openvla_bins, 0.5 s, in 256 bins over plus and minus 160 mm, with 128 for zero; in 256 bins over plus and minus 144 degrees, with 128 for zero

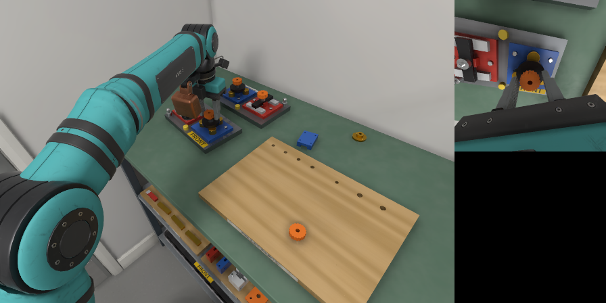R -55 -120 838, 8 73 68, 88 27 -39, 44. Camera 560, -8 -73 -68

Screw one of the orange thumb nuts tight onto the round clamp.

128 128 128 128 129 129 58
